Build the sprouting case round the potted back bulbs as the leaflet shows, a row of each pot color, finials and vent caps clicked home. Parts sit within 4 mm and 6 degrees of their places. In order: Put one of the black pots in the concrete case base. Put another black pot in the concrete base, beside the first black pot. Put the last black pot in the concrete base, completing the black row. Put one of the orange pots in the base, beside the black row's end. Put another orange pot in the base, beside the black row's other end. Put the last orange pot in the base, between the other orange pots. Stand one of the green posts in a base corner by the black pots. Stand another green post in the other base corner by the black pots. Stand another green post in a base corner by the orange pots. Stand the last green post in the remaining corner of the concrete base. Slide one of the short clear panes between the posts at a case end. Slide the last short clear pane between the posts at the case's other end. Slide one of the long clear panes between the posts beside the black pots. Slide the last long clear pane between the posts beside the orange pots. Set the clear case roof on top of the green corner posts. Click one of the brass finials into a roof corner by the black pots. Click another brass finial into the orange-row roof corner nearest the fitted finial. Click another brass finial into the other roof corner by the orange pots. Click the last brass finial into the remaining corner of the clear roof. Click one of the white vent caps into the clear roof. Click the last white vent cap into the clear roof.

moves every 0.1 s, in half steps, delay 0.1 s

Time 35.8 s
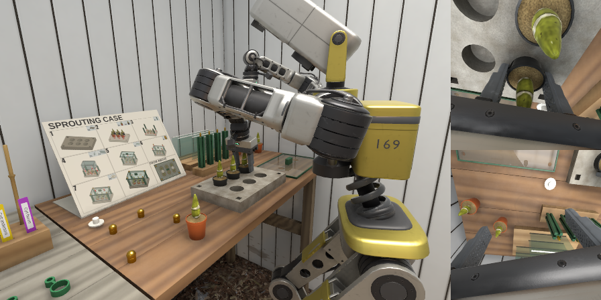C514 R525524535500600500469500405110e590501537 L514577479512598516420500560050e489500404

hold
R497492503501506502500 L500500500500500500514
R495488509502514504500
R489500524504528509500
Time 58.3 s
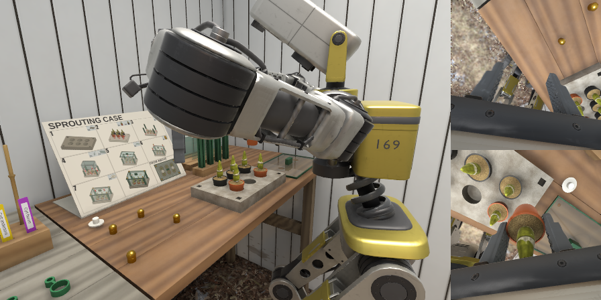C514 R521544482500600501487499599050e569497535 L473534378500600500487500599064e492497311

R479532385
R483560405
R489586433
R493598459e439530474
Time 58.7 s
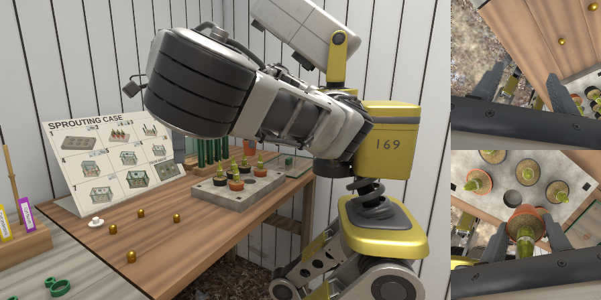C514 R517550459500600501487499599050e546488524 L473534378500600500487500599064e492497311

R497580482e463526485
R499552494
R498524496
R499508498
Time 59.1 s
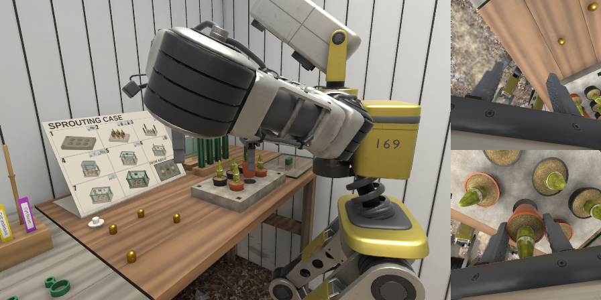C514 R516566453500600500487500599050e537494520 L473534378500600500487500599064e492497311

hold
hold
R501514502
R503528501
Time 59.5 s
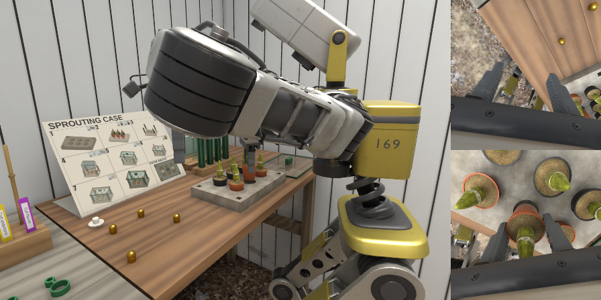C514 R516568453500600500487500599050e537494520 L473534378500600500487500599064e492497311

R502536499
R500538500
R500532500
R500520500
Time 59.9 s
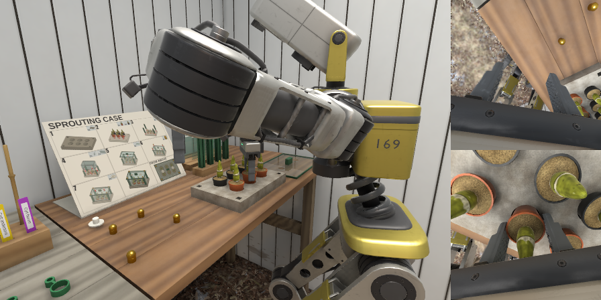C514 R517575453500600500487500599050e534498520 L473534378500600500487500599064e492497311

R500508500
hold
hold
R500500500500500500514
hold
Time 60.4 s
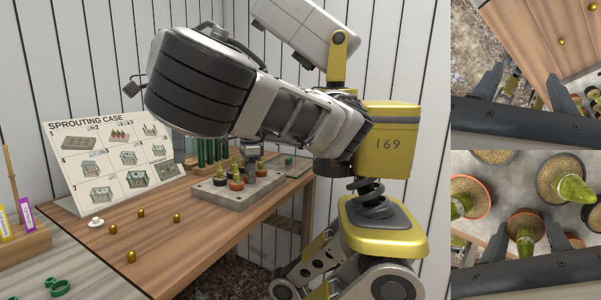C514 R517577453500600500487500599055e534499520 L473534378500600500487500599064e492497311

hold
hold
R500492500
R500476500
R500448500
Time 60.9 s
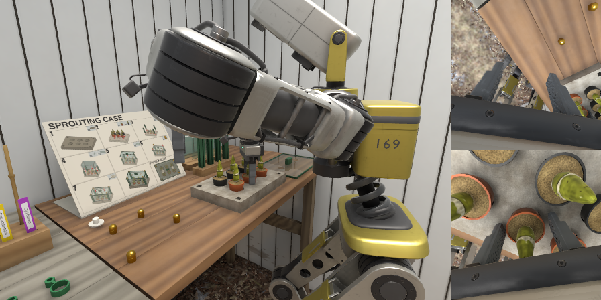C514 R517577453500600500487500599064e534499520 L473534378500600500487500599064e492497311

R500418500
R500406500500498500500e529450503
R499416503500496500500e529456501
R483432516500490500500
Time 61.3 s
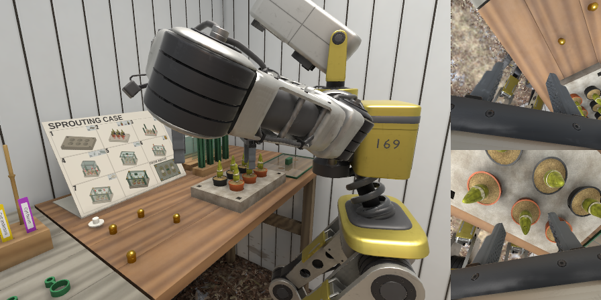C514 R517561453500600500487500599064e539491521 L473534378500600500487500599064e492497311

R460444539500480500500
R437454562500470500500
R420462578500462500500
R410466589502458499495
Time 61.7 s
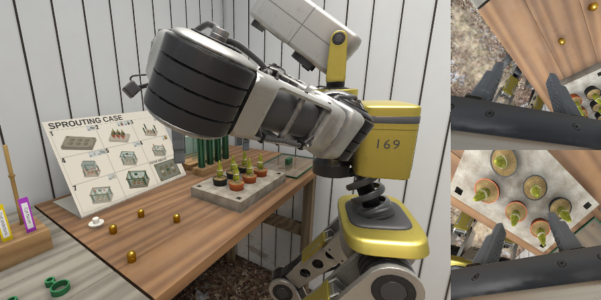C514 R507547463500600499470501595064e546491525 L473534378500600500487500599064e492497311

R405468593502458499500
R405470593500458500490e493506499
R407470592501458502500
R412474588503460501492
